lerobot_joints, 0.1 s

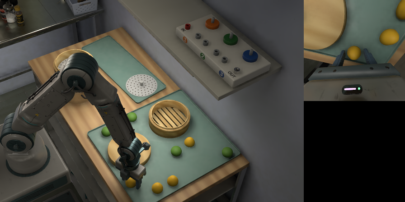R joints 31 34 -9 127 17 19 -77, 368 -244 20, 1 0 -100, 38 -92 0, 58. Torso joints 537. Base. Camera -55 -1014 1442, 37 56 -74, 85 -53 2
{"j1.pos": 30.6, "j2.pos": 34.1, "j3.pos": -9.3, "j4.pos": 127.4, "j5.pos": 17.2, "j6.pos": 19.4, "j7.pos": -76.9, "grip.pos": 53, "t1.pos": 536.7, "forward.pos": 0.0, "left.pos": 0.0, "turn_left.pos": 0.0}

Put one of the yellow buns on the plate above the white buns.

{"j1.pos": 30.7, "j2.pos": 34.2, "j3.pos": -9.3, "j4.pos": 127.3, "j5.pos": 17.2, "j6.pos": 19.4, "j7.pos": -77.0, "grip.pos": 33, "t1.pos": 536.7, "forward.pos": 0.0, "left.pos": 0.0, "turn_left.pos": 0.0}
